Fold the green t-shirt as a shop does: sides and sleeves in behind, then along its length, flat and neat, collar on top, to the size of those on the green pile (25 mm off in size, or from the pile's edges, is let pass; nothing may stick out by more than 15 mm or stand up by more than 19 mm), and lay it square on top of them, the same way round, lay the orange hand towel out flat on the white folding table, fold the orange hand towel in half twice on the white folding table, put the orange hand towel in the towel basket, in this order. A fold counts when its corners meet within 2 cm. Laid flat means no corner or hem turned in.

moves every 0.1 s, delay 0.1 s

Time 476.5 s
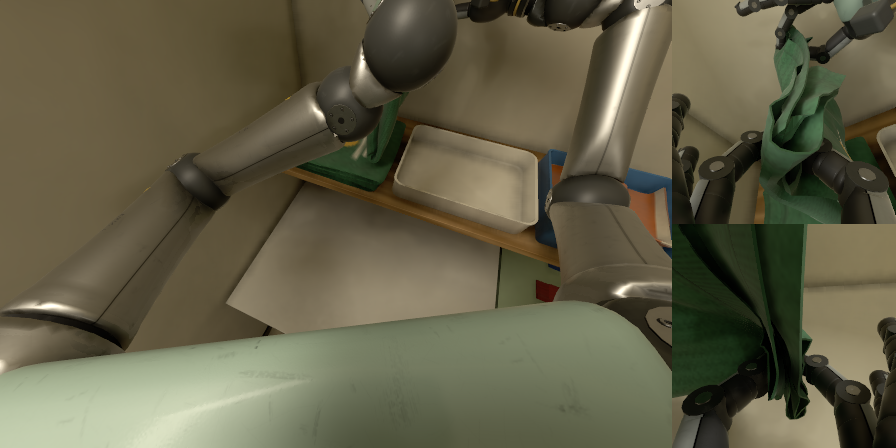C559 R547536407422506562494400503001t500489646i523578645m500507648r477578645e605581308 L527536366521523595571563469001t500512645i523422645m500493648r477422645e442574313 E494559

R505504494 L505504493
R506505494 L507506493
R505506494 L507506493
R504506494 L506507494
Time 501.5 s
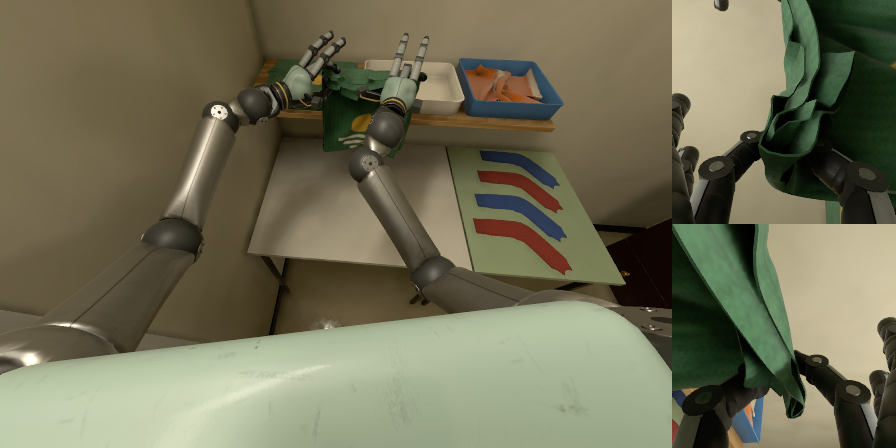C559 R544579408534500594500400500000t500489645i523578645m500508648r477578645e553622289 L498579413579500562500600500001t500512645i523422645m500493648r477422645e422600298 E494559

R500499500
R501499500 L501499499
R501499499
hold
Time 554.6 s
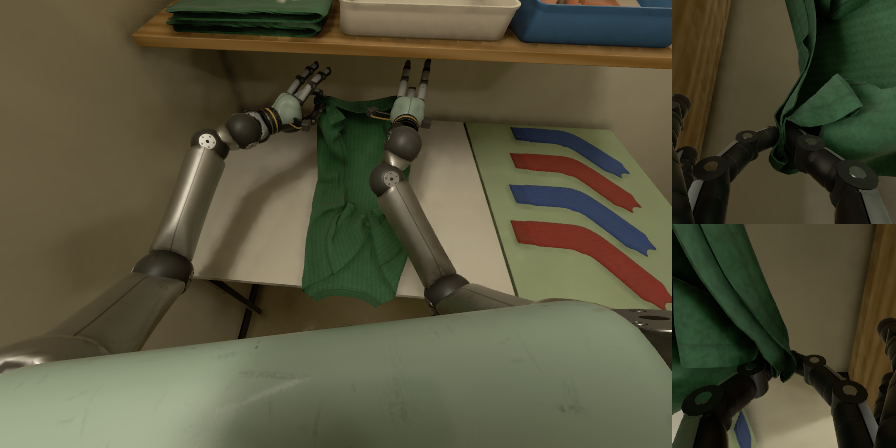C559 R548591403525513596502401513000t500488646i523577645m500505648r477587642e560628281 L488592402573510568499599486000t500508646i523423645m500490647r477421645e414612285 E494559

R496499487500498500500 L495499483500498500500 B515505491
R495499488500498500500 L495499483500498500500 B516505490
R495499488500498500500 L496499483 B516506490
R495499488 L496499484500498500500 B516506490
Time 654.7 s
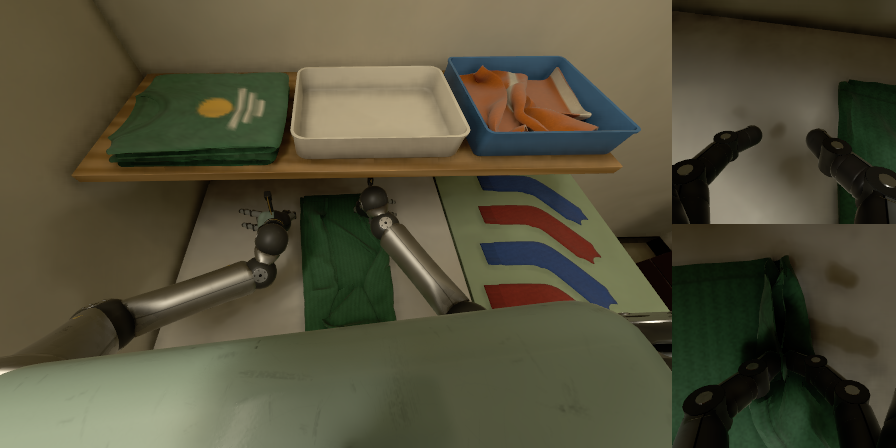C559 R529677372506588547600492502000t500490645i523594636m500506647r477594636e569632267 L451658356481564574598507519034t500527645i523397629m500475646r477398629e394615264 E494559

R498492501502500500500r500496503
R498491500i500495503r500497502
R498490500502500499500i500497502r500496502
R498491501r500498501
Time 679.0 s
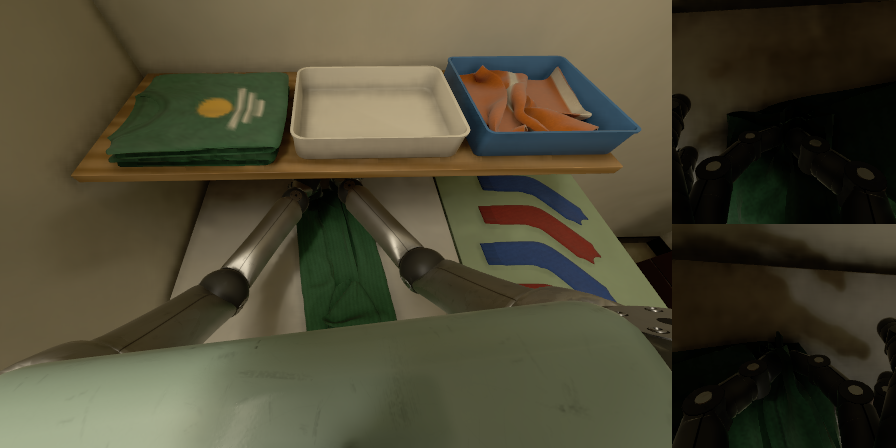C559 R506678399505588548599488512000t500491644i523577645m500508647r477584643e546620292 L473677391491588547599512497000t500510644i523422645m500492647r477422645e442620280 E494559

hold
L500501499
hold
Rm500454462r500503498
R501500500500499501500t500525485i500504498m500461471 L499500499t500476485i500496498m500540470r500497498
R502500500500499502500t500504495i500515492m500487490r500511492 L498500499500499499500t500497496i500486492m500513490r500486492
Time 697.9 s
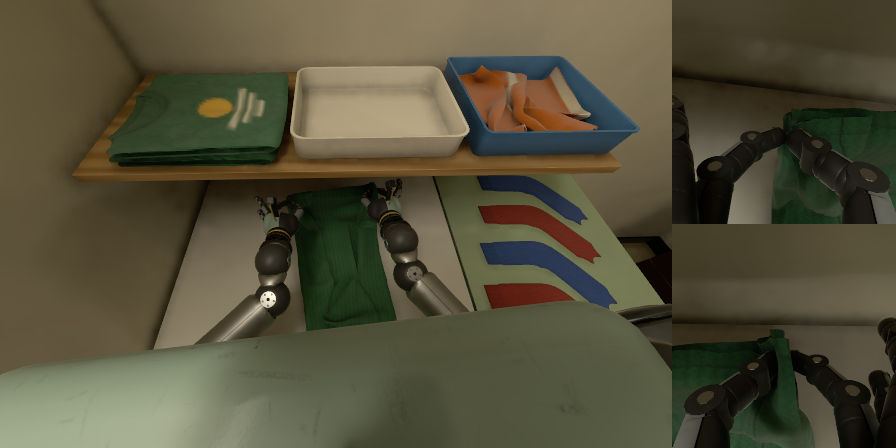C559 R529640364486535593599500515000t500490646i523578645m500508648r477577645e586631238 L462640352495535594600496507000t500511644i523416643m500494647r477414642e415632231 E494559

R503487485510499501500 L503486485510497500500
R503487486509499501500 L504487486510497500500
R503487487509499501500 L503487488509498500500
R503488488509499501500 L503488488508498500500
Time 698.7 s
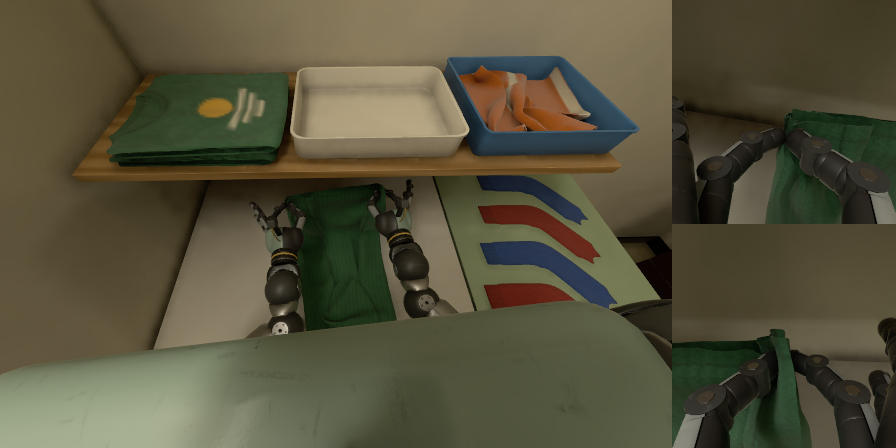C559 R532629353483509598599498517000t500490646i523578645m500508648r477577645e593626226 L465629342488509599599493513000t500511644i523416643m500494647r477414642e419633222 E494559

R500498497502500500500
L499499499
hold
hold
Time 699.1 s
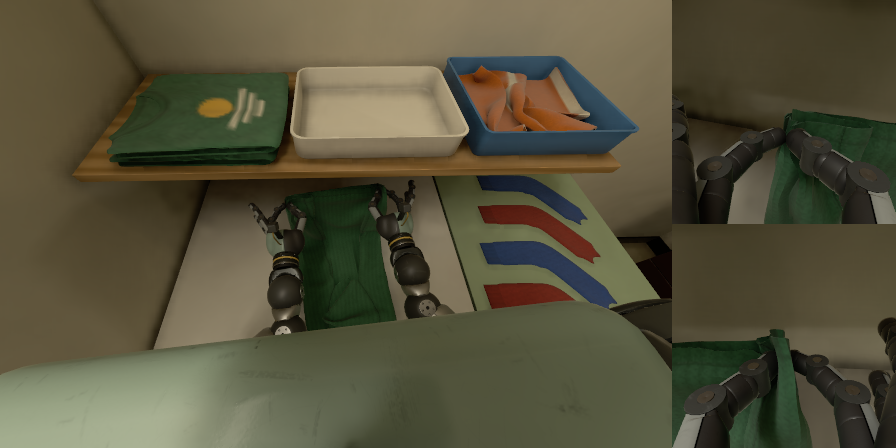C559 R532628352483505598599498517000t500490646i523578645m500508648r477577645e593626224 L465628340487505599599493513000t500511644i523416643m500494647r477414642e420633221 E494559

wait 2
R499497497501499500500 L501497497501499501500
R498495495 L502495496502499501500
R498496496501500500500 L502496496
L501498498
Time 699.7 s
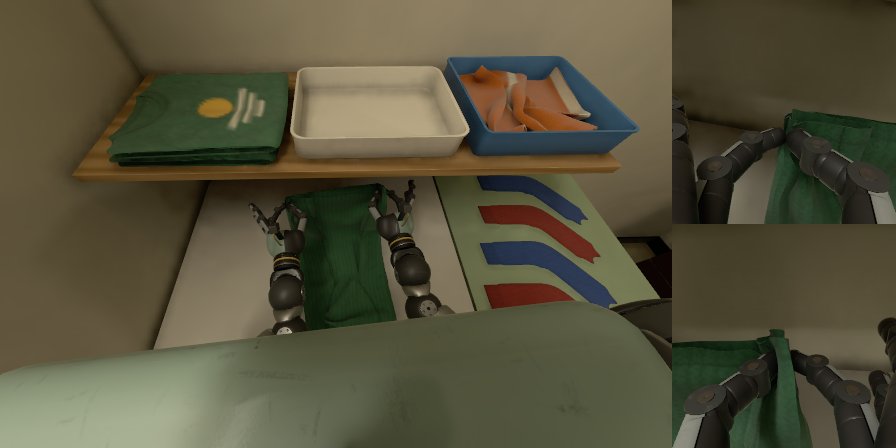C559 R531627351483504598598498518000t500490646i523578645m500508648r477577645e593625223 L465627339486504599599494514000t500511644i523416643m500494647r477414642e420633220 E494559

hold
hold
hold
R500499500 L500499500
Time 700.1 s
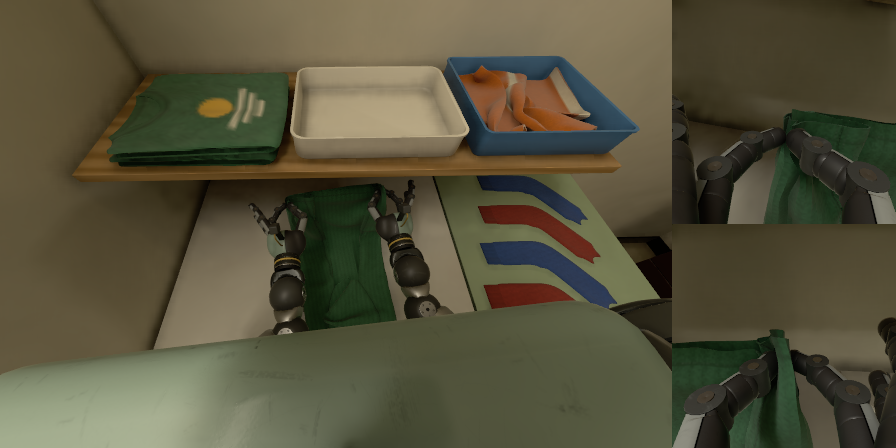C559 R531627351483504598598498517000t500490646i523578645m500508648r477577645e593625223 L466627339486504599599493514000t500511644i523416643m500494647r477414642e421633220 E494559

R500499501 L499499501 B498500500
R499499502 L499499502 B497499500
R498499502e502501506 L499499502 B496499500
R499499503e502501507 L499499504 B495499500
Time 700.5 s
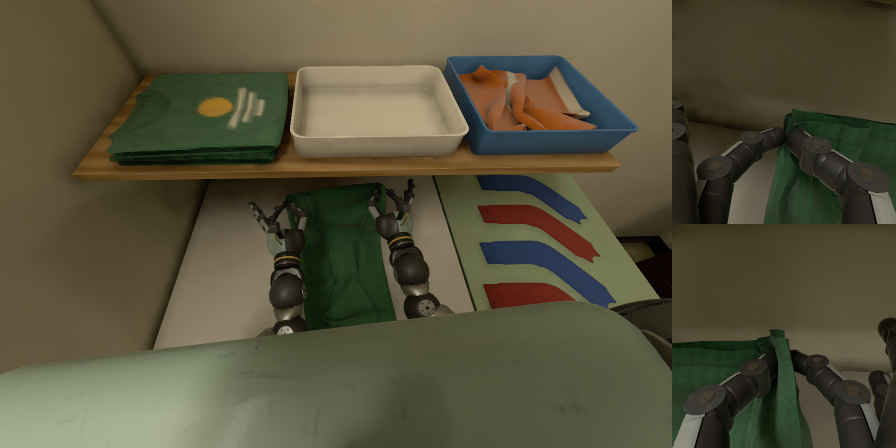C559 R531627352483504598598498517000t500490646i523578645m500508648r477577645e593626225 L466626341486503599599493514000t500511644i523416643m500494647r477414642e421633221 E494559

R499499506 L498500506 B493499501
R498499506 L497499506 B493499501
R497499507 L497499507 B492499500
R497499508 L497499508 B491498500
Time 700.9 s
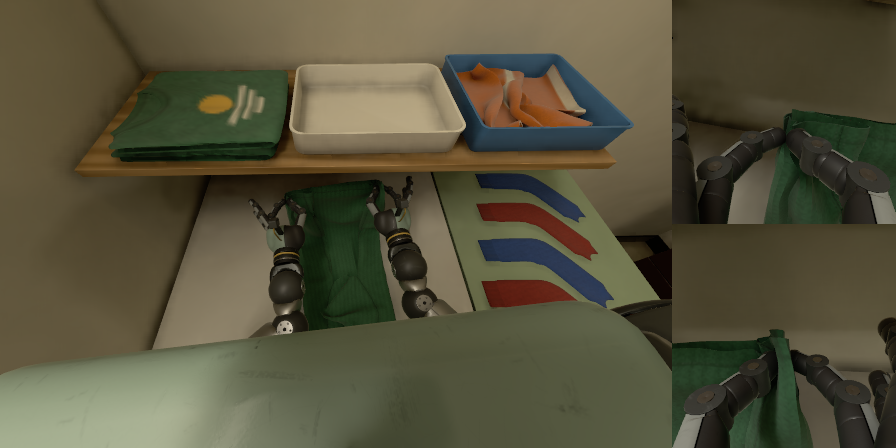C559 R530627355483504598598498517000t500490646i523578645m500508648r477577645e592627228 L464627344486503599599493514000t500511644i523416643m500494647r477414642e421633223 E494559

R498499509 L498499509e497500510 B490498501
R498499509 L498499509 B489498501
R497499510 L497500511 B488498500
R496499511 L496500511 B488498500
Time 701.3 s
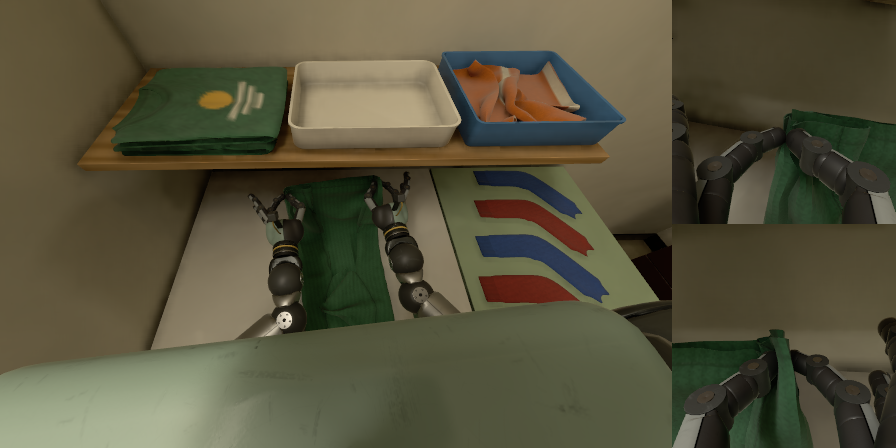C559 R529627360483504598598498517000t500490646i523578645m500508648r477577645e590628231 L464627348486503599599493514000t500511644i523416643m500494647r477414642e420633227 E494559

R497499512 L496498512 B487498501
R497499513 L496499513 B486498501
R496499513 L496500514 B485497501
R496499513 L496499514 B485497501
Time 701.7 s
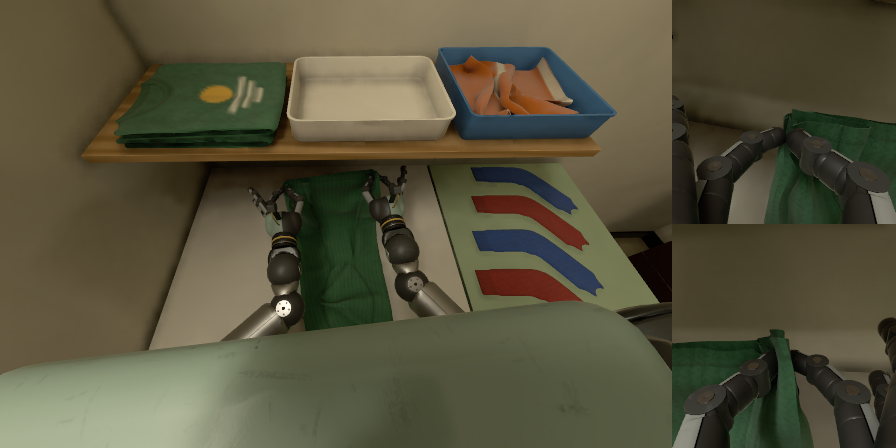C559 R528627365483504598599498517000t500490646i523578645m500508648r477577645e588630236 L462627354486503599599493514000t500511644i523416643m500494647r477414642e420633231 E494559

R496499514 L496499514500501500500 B485497501
R496499515 L496499515 B484497501
R496499515 L495499516 B484497501
R496498515 L496499515e498499514 B484497501
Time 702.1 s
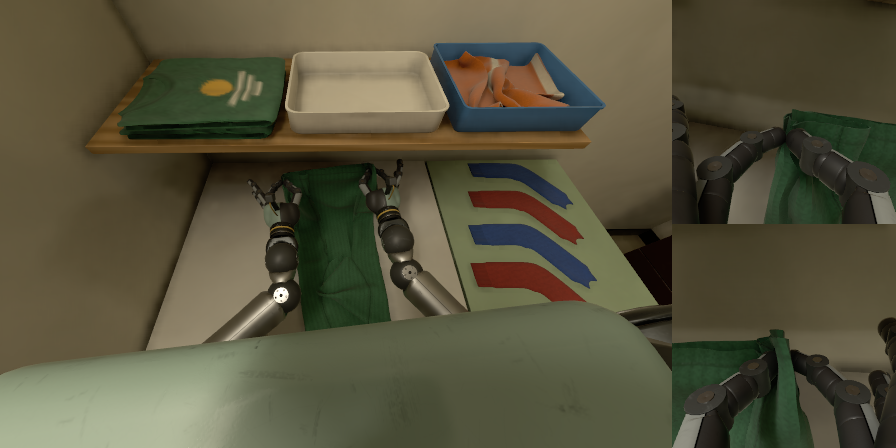C559 R526627373483504598598498517000t500490646i523578645m500508648r477577645e584631242 L460627361487503599599493513000t500511644i523416643m500494647r477414642e420633236 E494559

R496499515 L496499515e498499515 B483497501
R496499516 L496500516e499499513 B483497501
R496499515 L496498516e500498513 B483497500
R496499514 L496499515 B483498500
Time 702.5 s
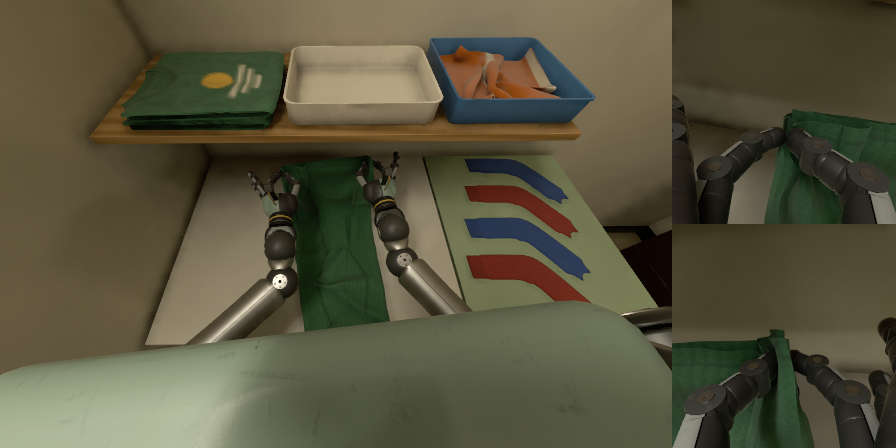C559 R524626379483504598599498517000t500490646i523578645m500508648r477577645e582632248 L459626368487503599599493513000t500511644i523416643m500494647r477414642e419633241 E494559

R496499516 L495499516 B483497501
R496499515500501500500 L495499515 B484497501
R496499516 L496499516 B484497501
R496499516e495500517 L496500516 B483497501
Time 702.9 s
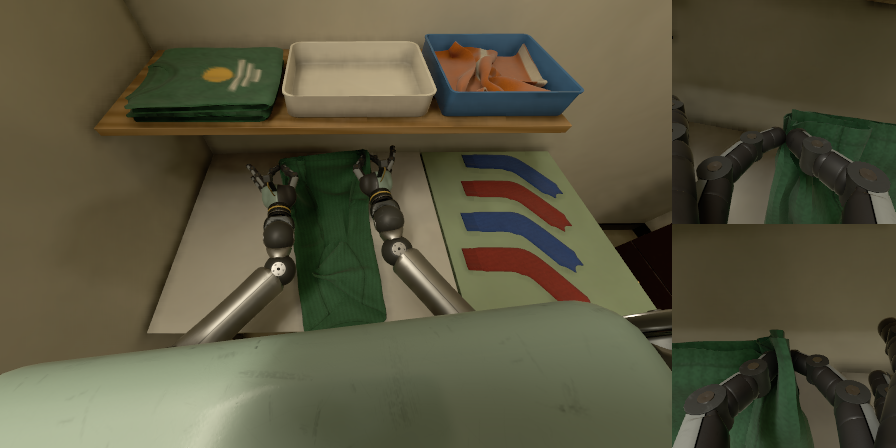C559 R522627387484504599599498516000t500490646i523578645m500508648r477577645e577633254 L457627376487503599599493513000t500511644i523416643m500494647r477414642e419632246 E494559

R496498514 L496499515 B484497501
R497498513 L497498513 B485498501
R496499514 L496499513 B485498501
R495500514 L496499514 B485497501
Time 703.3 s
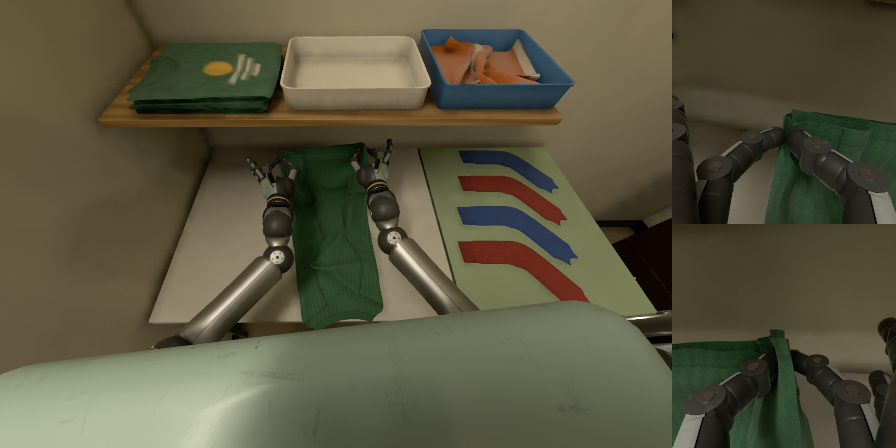C559 R521626393484504599599498516000t500490646i523578645m500508648r477577645e576632260 L455626382487503599599493513000t500511644i523416643m500494647r477414642e419631251 E494559

R497498512 L496499513e498496512 B486497501
R498499511 L497499513 B487498501
R497499511 L497499511 B487498500
R496499511 L496499511 B488498500
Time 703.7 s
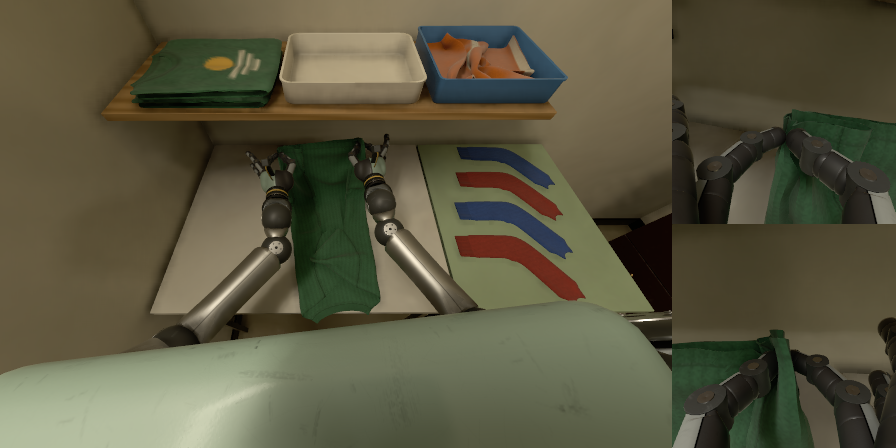C559 R519626399484504599599498516000t500490646i523578645m500508648r477577645e573632264 L454627388487503599599493513000t500511644i523416643m500494647r477414642e419630255 E494559

R498498510 L497499510 B489498501
R499499509 L498499509500501500500 B490498501
R498500508 L498499508 B490498500
R498498507 L498499507 B492498500
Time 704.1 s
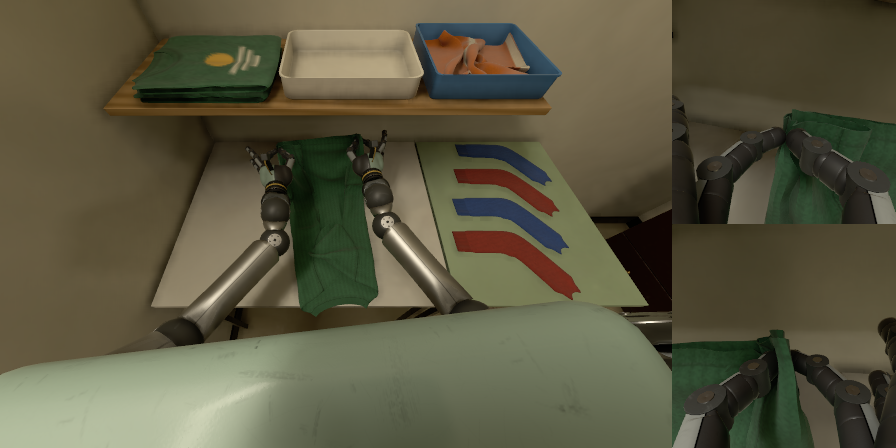C559 R518627404484504599599498516000t500490646i523578645m500508648r477577645e570631268 L453626393488503599599493512000t500511644i523416643m500494647r477414642e420629258 E494559

R498499505 L499499506 B493499501
R498499505 L498499506 B494499501
R498499505 L498499504 B494499500
R499498503 L499498503 B496499500
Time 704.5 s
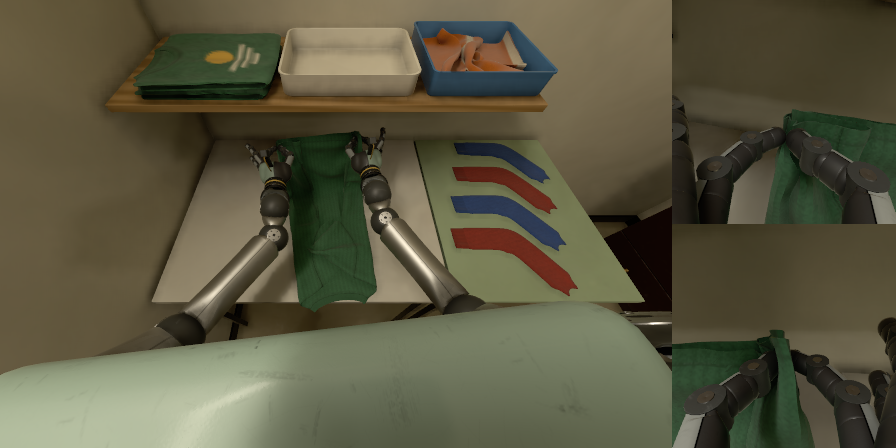C559 R518626406484504599599498516000t500490646i523578645m500508648r477577645e569631270 L452627396488503599599493512000t500511644i523416643m500494647r477414642e421628260 E494559

R500499501 L500498502 B497500500
R500499501 L500499501 B498500500
hold
hold
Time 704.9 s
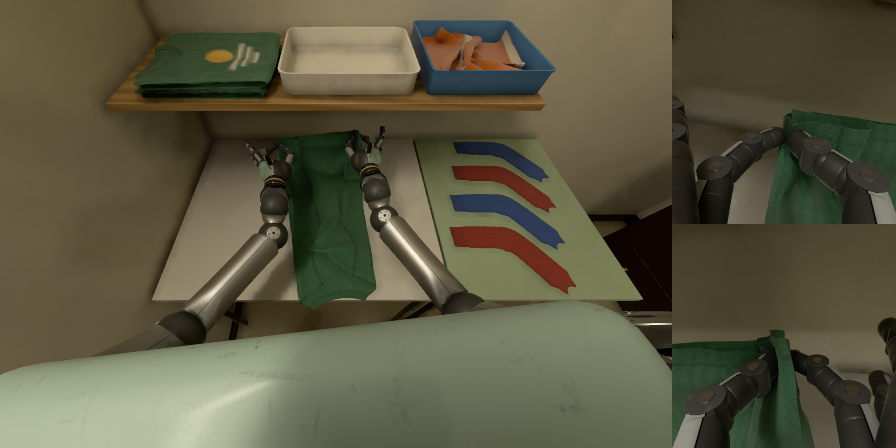C559 R518626407484504599599498516000t500490646i523578645m500508648r477577645e569630271 L452626397488503599599493512000t500511644i523416643m500494647r477414642e421628261 E494559

hold
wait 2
R500500499e498494501 L500500499e502494501
Re498489500 Le503489500
Re497486500 Le504487500
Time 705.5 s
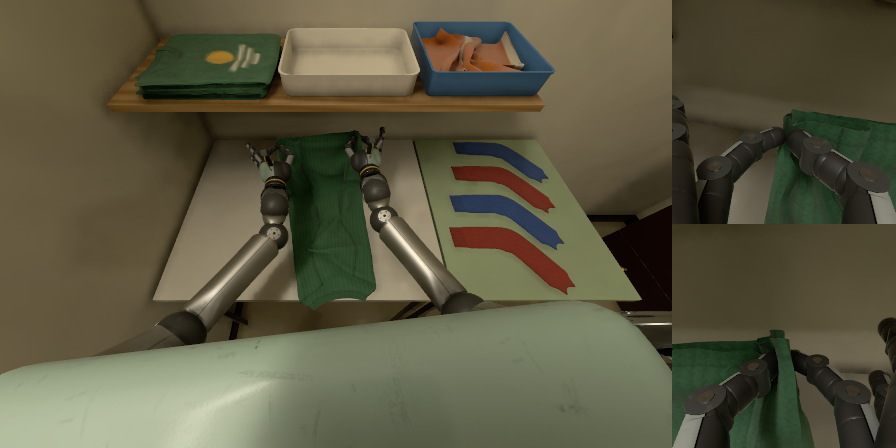C559 R518628407484504599599498516000t500490646i523578645m500508648r477577645e569631271 L452628397488503599599493512000t500511644i523416643m500494647r477414642e421629260 E494559

Re497485500 Le504486500
Re497483500 Le504484500
Re496481500 Le505482500
Re495480500 Le505481500
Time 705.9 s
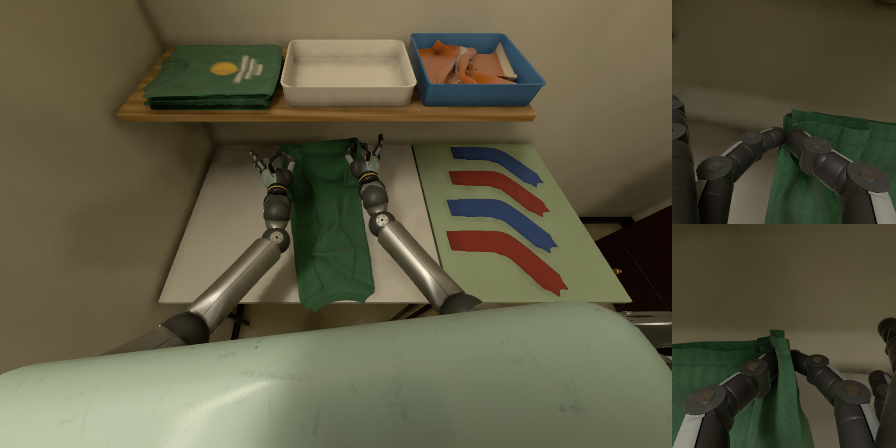C559 R518635407484504599599498516000t500490646i523578645m500508648r477577645e568632271 L452635397488503599599493512000t500511644i523416643m500494647r477414642e423630260 E494559

Re495480501 Le506480501
Re495480502 Le506480501
Re495479502 Le507480502
Re495480502 Le507480502
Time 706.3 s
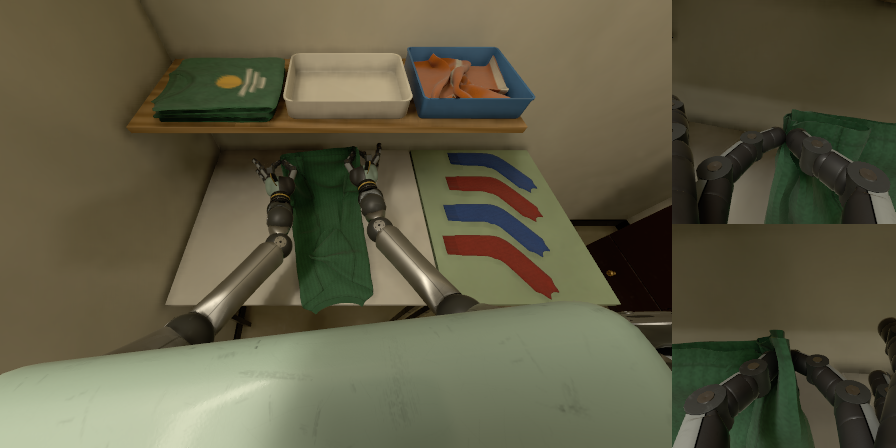C559 R518644407484504599599498516000t500490646i523578645m500508648r477577645e566632270 L452644397488503599599493512000t500511644i523416643m500494647r477414642e425630260 E494559

Re495482503 Le507482502
Re495484503 L500498498e506484502
R500498499e495486503 Le505487502
Re496489502 Le504490503
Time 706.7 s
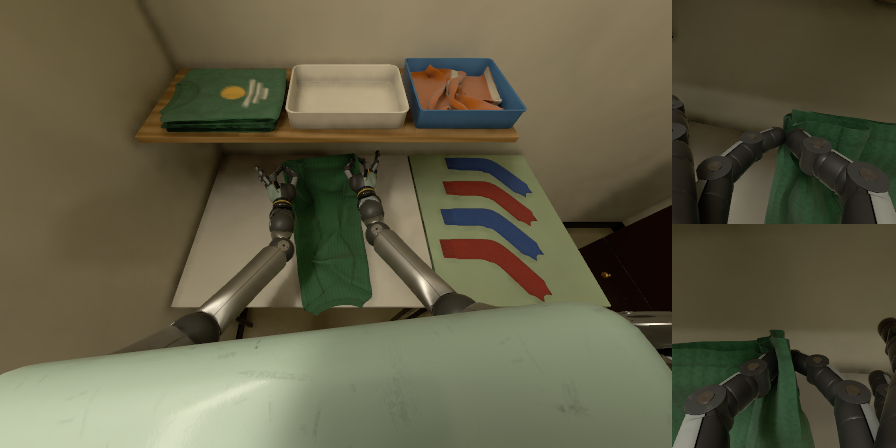C559 R518652407484504599599498516000t500490646i523578645m500508648r477577645e564631271 L452652397488503599599493512000t500511644i523416643m500494647r477414642e428630260 E494559

hold
hold
R500498499
hold
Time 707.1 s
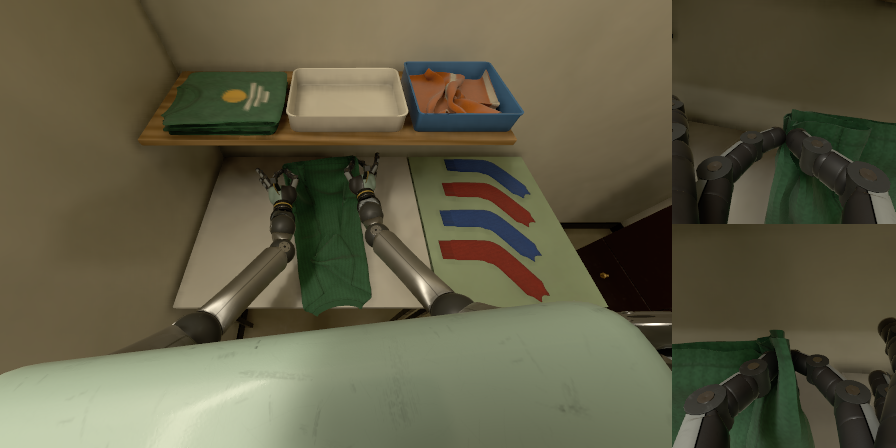C559 R518653407484504599599498516000t500490646i523578645m500508648r477577645e563631271 L452653397488503599599493512000t500511644i523416643m500494647r477414642e428630260 E494559

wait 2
R500498498 L500498498
R501494493 L501493493
R502489487501500501500 L502489488
R503486484 L502487485500501500500
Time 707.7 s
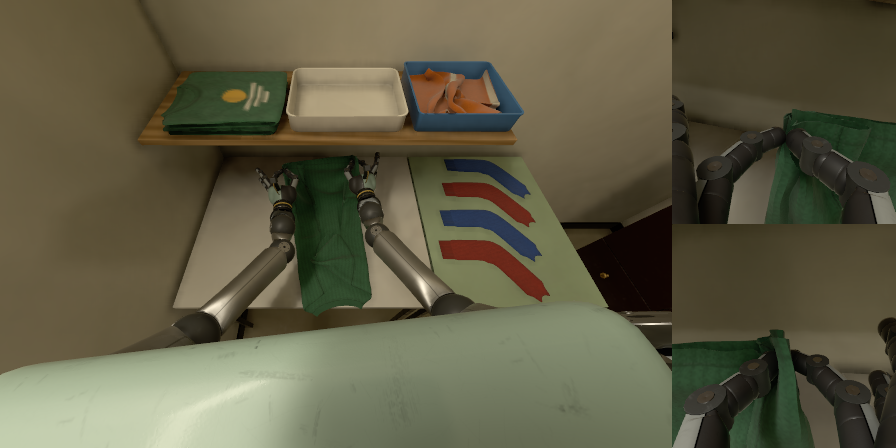C559 R518652405484504599599498516000t500490646i523578645m500508648r477577645e565632268 L452652395488503599599493512000t500511644i523416643m500494647r477414642e427630258 E494559

R503486483 L503486484
R503487483501500500500 L503486484500501501500
R503487484502500501500 L503487485
R503486484e510499489 L503486484
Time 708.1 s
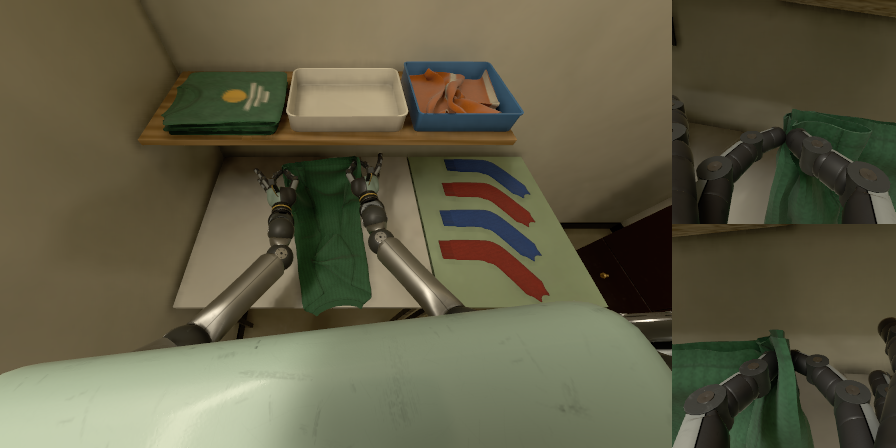C559 R519646399484502599599499516000t500490646i523578645m500508648r477577645e569633262 L453646389489504599599494511000t500511644i523416643m500494647r477414642e423631253 E494559

R503487482502500501500 L503487483500501500500
R503486481 L503485481
R503485480 L503485480
R503483480 L503483480499500501500e490499490
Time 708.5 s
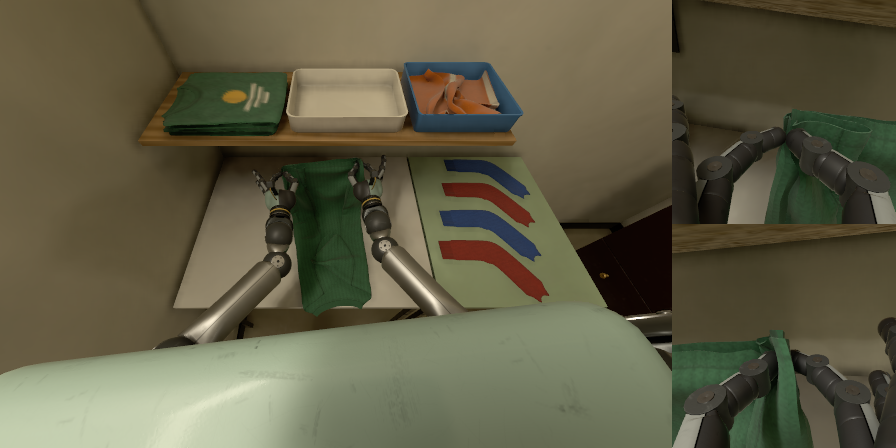C559 R520642392484500599599500516000t500490646i523578645m500508648r477577645e572633257 L455642382490504599599494510000t500511644i523416643m500494647r477414642e420632248 E494559

R503483479 L503483479
R503486478 L503485478498500501500
R504491477 L504490477498500501500
R504497475500499500500 L504496475499501501500
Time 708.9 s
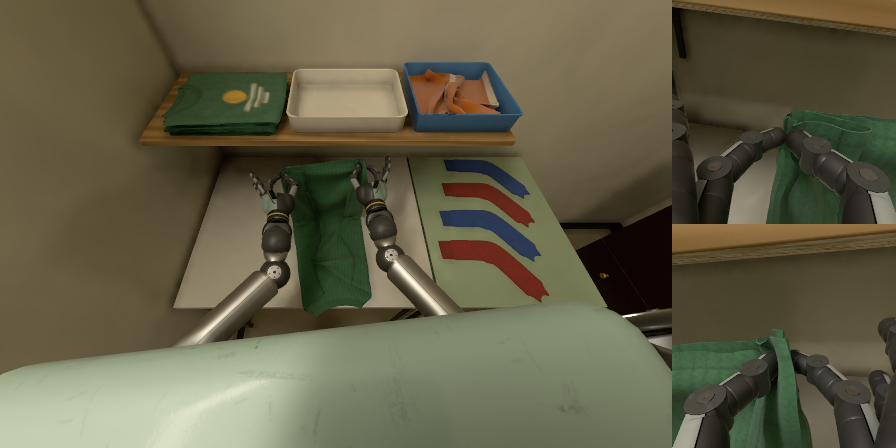C559 R521636384484500599599500516000t500490646i523578645m500508648r477577645e576634250 L456636374490506599599496510000t500511644i523416643m500494647r477414642e417632243 E494559

R504502473499498500500 L504503473499501502500
R504506473 L503506473499501501500
R504508474500499500500e512496482 L504508474499501501500
R503509476500499500500 L504509476499501501500
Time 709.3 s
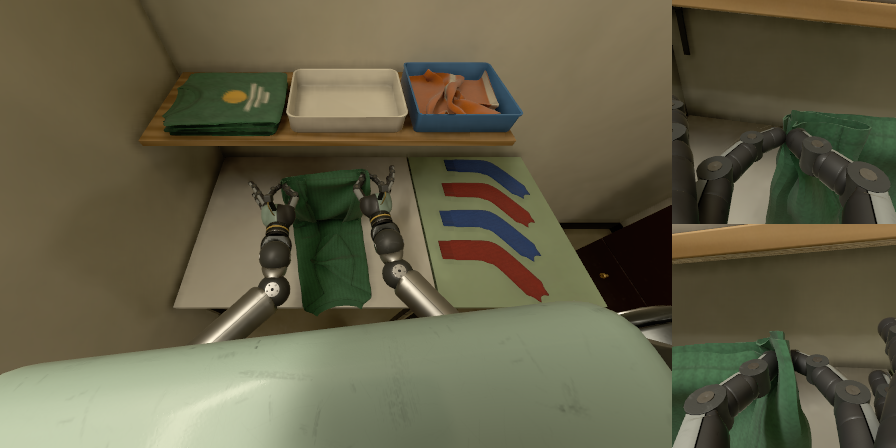C559 R523637371482502598598500518000t500490646i523578645m500508648r477577645e582632239 L458637362492509599600498508000t500511644i523416643m500494647r477414642e414632232 E494559

R504510477499500500500 L503511477499500500500e496498486
R503512477499500500500 L503512477499500500500
R503513478 L503512478499500500500
R503515478499500500500 L503514478498500500500
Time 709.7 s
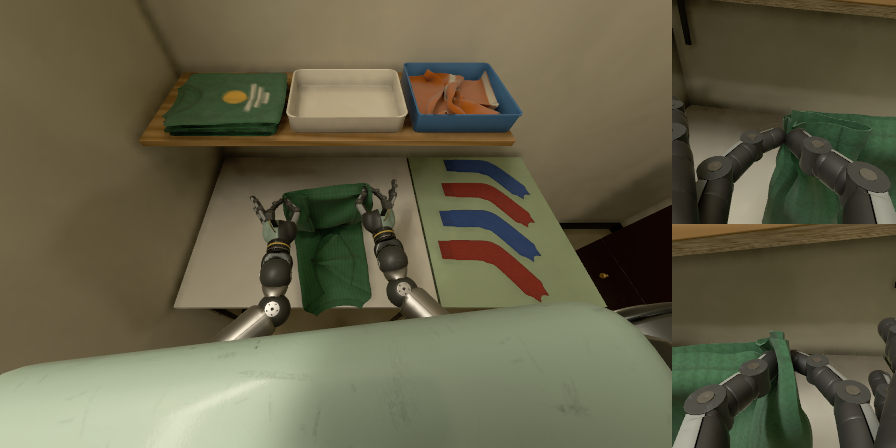C559 R525641363481503598598500519000t500490646i523578645m500508648r477577645e584631233 L459641353492510599600498508000t500511644i523416643m500494647r477414642e413631228 E494559

R503515479 L504515479
R503516480 L503516480499500500500
R503517481499499499500 L502517481499500500500
R503517483 L502517482499501500500
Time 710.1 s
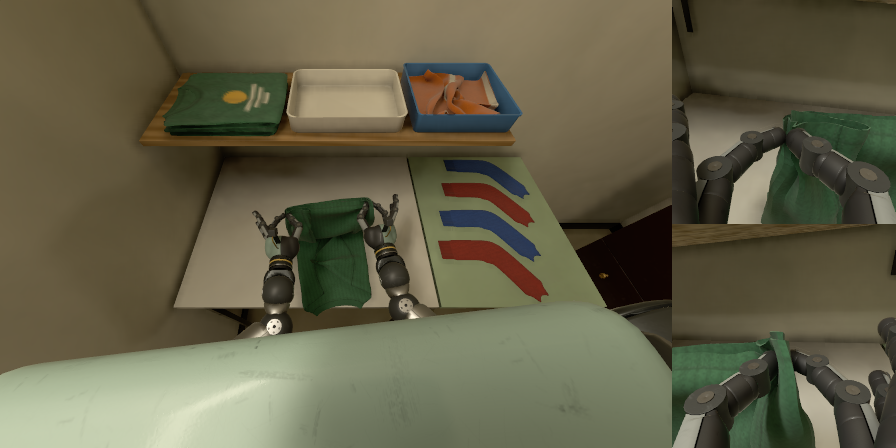C559 R526649354481504598598500519000t500490646i523578645m500508648r477577645e586629226 L461648344493513599600499508000t500511644i523416643m500494647r477414642e413631221 E494559

R503518483 L503518483
R502518484 L503517484499500501500
R502518485499500500500 L503518485498500500500e501500494
R502518486 L502518486e500500496
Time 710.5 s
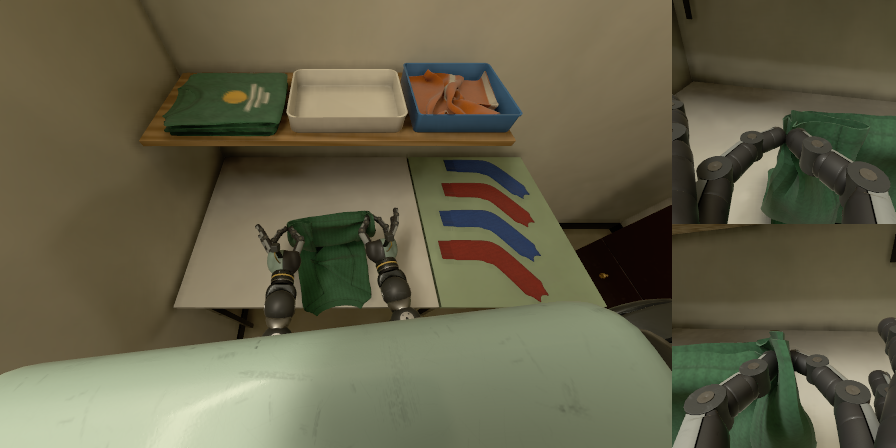C559 R527657347480505598598500520000t500490646i523578645m500508648r477577645e587628221 L462657337493515599600499507000t500511644i523416643m500494647r477414642e414630216 E494559

R502518487 L501518487499500500500
R502518488 L501519488
R501518489499499500500e500499499 L502519488499500500500
R501519489 L502519489
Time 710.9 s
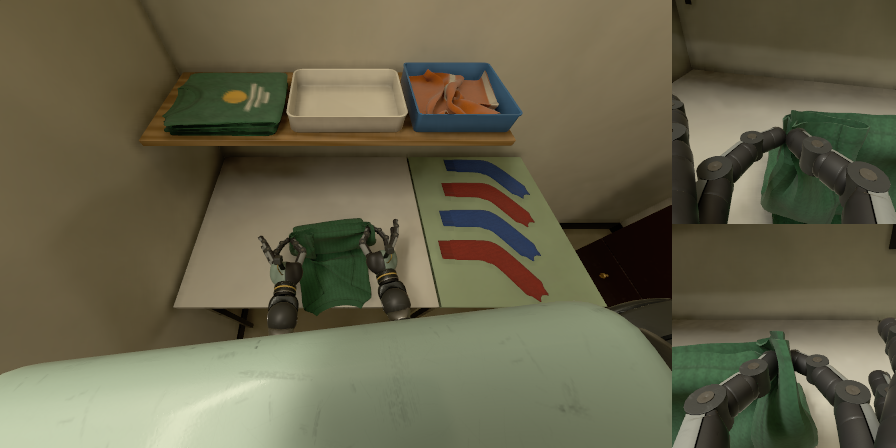C559 R528666341480506598598500520000t500490646i523578645m500508648r477577645e586627219 L462666332493516599600499507000t500511644i523416643m500494647r477414642e415630214 E494559

R501518491 L501518491499500500500
R501511494 L500511494
hold
R500500499
